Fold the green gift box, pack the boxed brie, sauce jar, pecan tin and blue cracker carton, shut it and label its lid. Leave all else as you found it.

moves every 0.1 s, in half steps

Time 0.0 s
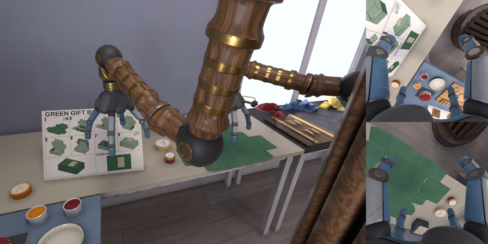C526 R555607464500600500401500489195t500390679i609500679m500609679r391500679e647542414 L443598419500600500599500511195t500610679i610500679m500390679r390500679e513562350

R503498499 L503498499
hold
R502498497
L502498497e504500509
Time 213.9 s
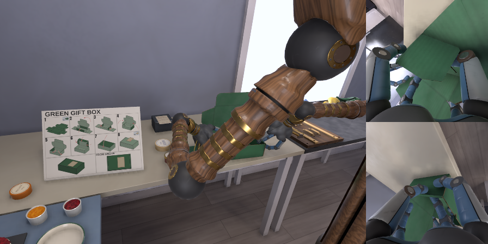C526 R614637489470582548415500448014t500491679i535500679m500524682r425500679e737578476 L557646484579558522445582484055t500545676i581499681m500470679r396503679e508602364

R503460492t500480501i493500500m500507496r545500500e499500501
R501460490499498499500t500480501m500508496
R497462492t500485500m500505500
R490470496496494496500t500495499
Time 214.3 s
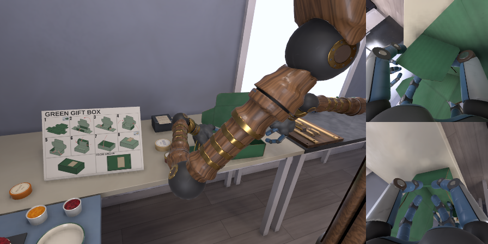C526 R614628488471583547415500447040t500471680i529500679m500531678r468500679e736577477 L557646484579558522445582484055t500545676i581499681m500470679r396503679e508602365

R486478500492490494500
R484484501492490494500
R484490501492490494500m500499500
R483494503492490494500
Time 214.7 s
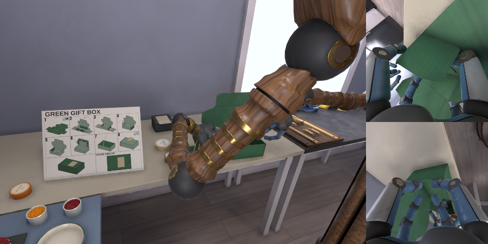C526 R611626488471588539420500440040t500470679i529500679m500530679r470500679e732575482 L557646484579558522445582484055t500545676i581499681m500470679r396503679e508602364

R482496504492490494500
R482498504492488494500
R483498503492488494500
R483498503492490494500
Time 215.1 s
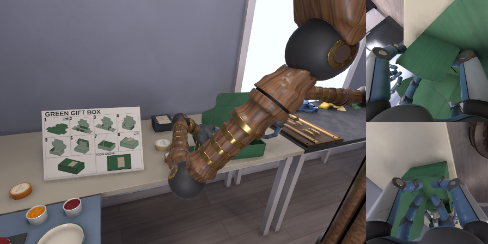C526 R607625488473591530425500434040t500470679i529500679m500530679r470500679e728572487 L557646484579558522445582484055t500545676i581499681m500470679r396503679e508602364

R482498504490490493500
R482498504490488493500
R483498506490490496500
R483498503490490496500
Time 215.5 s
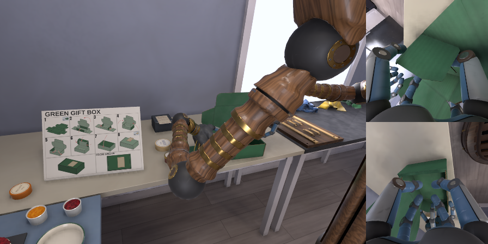C526 R603625490475595521431498428040t500470679i529500679m500530679r470500679e723569491 L557646484579558522445582484055t500545676i581499681m500470679r396503679e508602364

R483498503492490494500
R482498504492488494500
R483500506492488494500
R483498506492490494500
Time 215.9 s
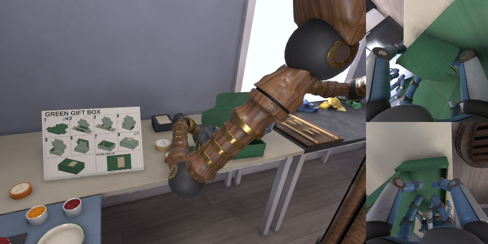C526 R599625490478597513437496422040t500470679i529500679m500530679r470500679e717566495 L557646484579558522445582484055t500545676i581499681m500470679r396503679e508602364

R483498503492490494500
R483498503492490494500
R483498503492490494500
R482498504492488494500
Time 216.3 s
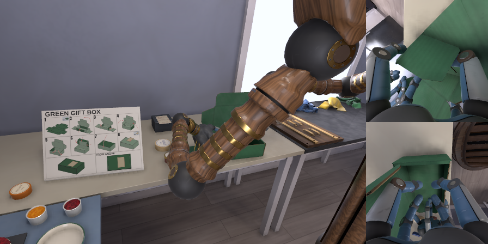C526 R595625491482598505443494418040t500470679i529500679m500530679r470500679e711564499 L557646484579558522445582484055t500545676i581499681m500470679r396503679e508602364

R482500504489488494500
R482502504490490496500
R482506501493492496500
R483520497496496499500
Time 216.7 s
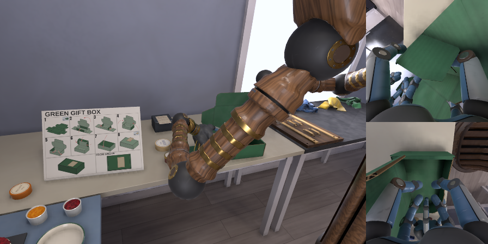C526 R590626491486599497449490414040t500470679i529500679m500530679r470500679e704562501 L557646484579558522445582484055t500545676i581499681m500470679r396503679e508602364

R483532494497498503500
R484538493
R487540496501500504500
R492540497500500506500
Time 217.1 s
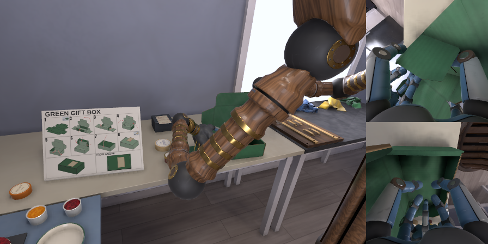C526 R587635490484599496450488414040t500470679i529500679m500530679r470500679e702566499 L557646484579558522445582484055t500545676i581499681m500470679r396503679e508602364

R496540501499500507500
R501542510500500506500
R503540511500500506500
R503534511
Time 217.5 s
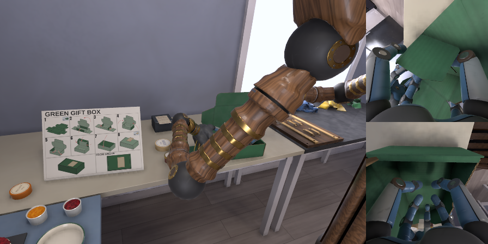C526 R587644493480598495451486414040t500470679i529500679m500530679r470500679e704571496 L557646484579558522445582484055t500545676i581499681m500470679r396503679e508602364

R503530506
R501524501
R503518500
R501522499
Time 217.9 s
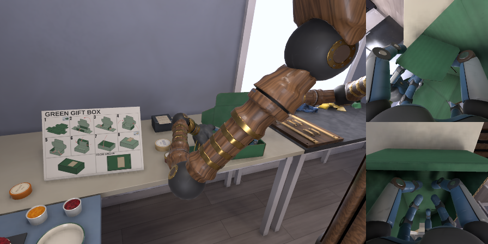C526 R587650493480598495451485414040t500470679i529500679m500530679r470500679e705573494 L557646484579558522445582484055t500545676i581499681m500470679r396503679e508602364

R500530500e497506497
R500530500
R501526499i501499500
R501526496t500496502i502498501
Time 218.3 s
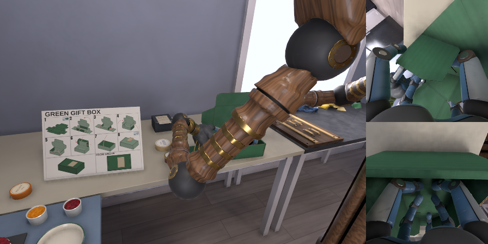C526 R587653494480598496450487414035t500475676i527503677m500530679r470500679e704574494 L557645484579558522445582484055t500545676i580499681m500470679r396503679e508602365

Ri503496502
Rt500493504i504495503
Rt500492504i505495503
Rt500491505i506494504 Lt500492503i511500500r491500498
Rt500490505i507494504 Lt500491505i515500499r482500493
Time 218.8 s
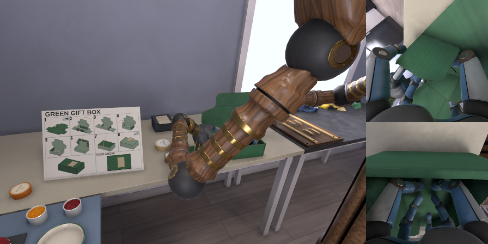C526 R587653494481598497451487414036t500475676i527503677m500530679r470500679e704574494 L557646484578558522444581484054t500544676i582499682m500470679r395503678e508602365

R500524494i507493504 Lt500492504i519500497r481500492
Rt500489506i508493505 Lt500496502i515500497r486500494
R500524494t500488506i509492505 Lt500497501i509500499r497500499
Rt500487506 Lt500495501r502500502
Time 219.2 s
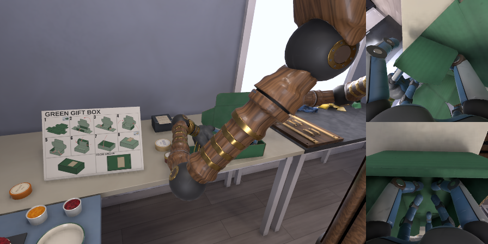C526 R587653494481598497450487414037t500474677i526502678m500530679r470500679e704574494 L557647484579557523445582484045t500535681i602499679m500470679r376503671e508602364

Rt500487506i510492505 Lt500496501i506500499r504499502
Rt500487506i511492505 Li509501498r502498502
Rt500486506i512492505 Li510501497r501498501
Rt500486506 Li509501497
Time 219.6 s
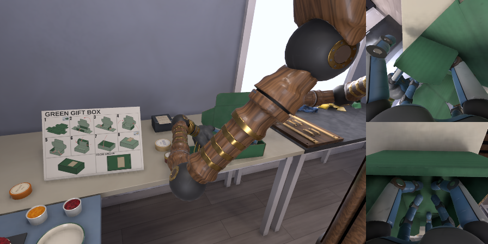C526 R587652494481598497450487414037t500473677i526501678m500530679r470500679e704574494 L557647484579557523445582484041t500531681i610500678m500470679r379501674e509602364

Ri513492505 Li507500498r500499500
Rt500485507i514492505
hold
Rt500484507i515492505 L501496499
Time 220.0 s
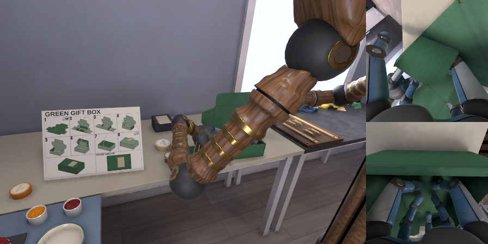C526 R587652493481598497450488414038t500472678i527499678m500530679r470500679e704574494 L557647484579557523445582484041t500531681i618500676m500470679r379500674e509602364

Ri515493505 L500486500
Rt500483507i516493505 L500472500
Ri516494505 L497458500
L490450499r500496500
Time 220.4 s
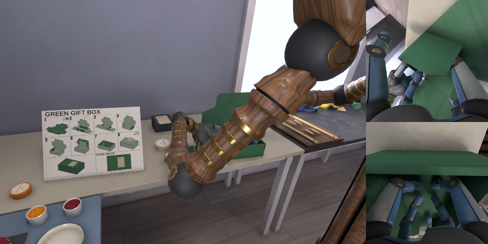C526 R587652493481598497450488414038t500472678i528498678m500530679r470500679e703574494 L556642484579557523446582482041t500531681i618500676m500470679r380505674e507602364

Ri516495506 L465454490r499490499e473480493
Rt500482507i516495506 L438466483504502504500r499488499e465472487
Rt500483506i516497506 L431480484503504514500r499488498
R504528499 L436496490497506523500r500498500
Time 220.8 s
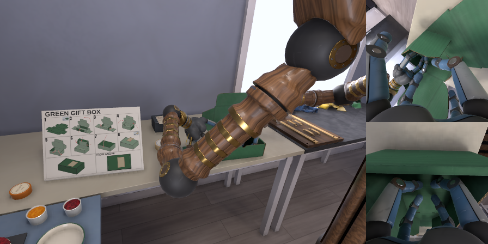C526 R587652493481598497450488414039t500472678i529497678m500530679r470500679e703573494 L544635481577559523443580483041t500531681i618500676m500470679r379493673e501596362

R514526503i516498506 L452504497493506530500r500505501
R527524507i517499506 L467508501491504534500r500507501
R544522513i517499506 L480506500493502530500r501505501
R557522517 L487504499494502523500
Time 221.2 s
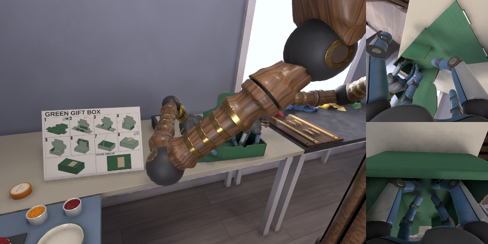C526 R590652495480598496451487414038t500472678i528500678m500530679r470500679e708573493 L535637480563576516426565481041t500531681i618500676m500470679r379499673e492589365

R559522517i518497506 L494500500r501501500
R555522516
R535526510 L500500500
R517528503497502500500i519497507
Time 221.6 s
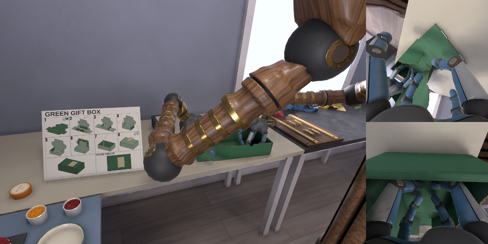C526 R599652498480598496451486414038t500472678i529500678m500530679r470500679e716572491 L534637480559579515423561480041t500531681i618500676m500470679r380500674e491587366

R508528500t500482506
hold
Ri519496507
hold
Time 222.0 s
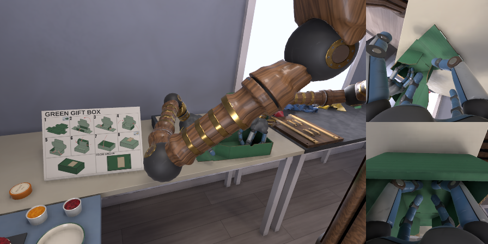C526 R599652498480598496450486414038t500472678i529500678m500530679r470500679e716572492 L534637480559579515423561480041t500531681i618500676m500470679r380500673e491587366

Ri520496507 L503498500500502503500t500514500i462500507m500480501r539500509
Rt500483506 L503500500501506504500t500525498i449500506m500468500r553500508
L503502503501508507500t500530497i458500502m500468499r547500503
Ri521496507 L503504503501512510500t500522498i477500497m500480499r525500498
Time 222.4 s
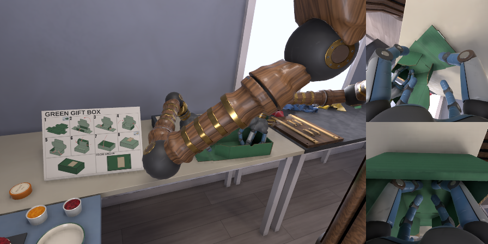C526 R599652498481598496450486414038t500472678i529500678m500530679r470500679e716572492 L533638480556582513420558485098t500558679i570500681m500441679r430500681e490586367

L501502501503516511500
L501502501504518513500
L503504503504518513500e484480518
L504504501504516513500
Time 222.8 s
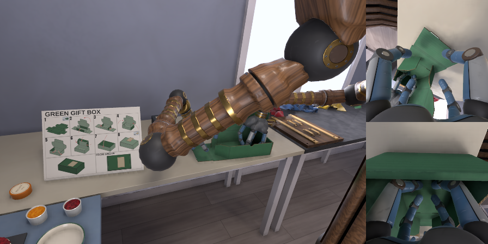C526 R599652498481598496450486414038t500472678i529500678m500530679r470500679e716572492 L533639480550586508414550498110t500565679i565500679m500436679r435500679e487582371

Ri522496508 L501504501504516513500
L501504501504518513500
L503502503504518513500
Ri523496508 L503502503504516513500
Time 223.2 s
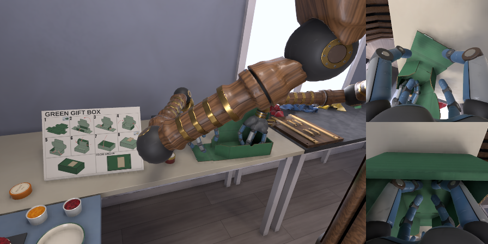C526 R599652498481598496450486414038t500472678i529500678m500530679r470500679e716572492 L533640481542590505410542512110t500565679i565500679m500436679r435500679e485579375

L503504500504516513500
L503504500503516514500
L501504501503518514500
Ri524496508 L503504503504518513500
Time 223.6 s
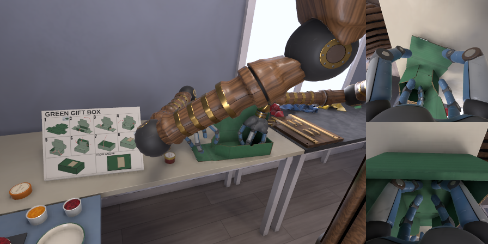C526 R599652498481598496450486414038t500472678i529500678m500530679r470500679e716572492 L532641481533594502408532525110t500565679i565500679m500436679r435500679e483576378

L503504503504516513500
L501504501504516513500
L501504501504518513500
L503504500504516513500
